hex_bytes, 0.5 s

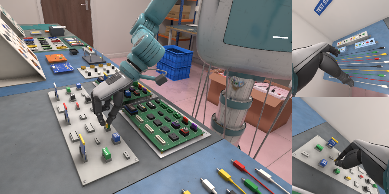R -93 303 423, -10 99 -6, -89 -12 -45, 0, tips 15 39 124, 16 54 126, 7 44 63. L 304 49 205, 0 100 0, 40 0 92, 96, tips 15 12 123, 21 -106 124, 4 -106 125. Base. Camera 356, 3 47 88, 100 -5 0

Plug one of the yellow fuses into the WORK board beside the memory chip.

5BB31B67081F7E47FAFFF800800800800800800800800800800800800800800800000800800800800800800800800800800800800
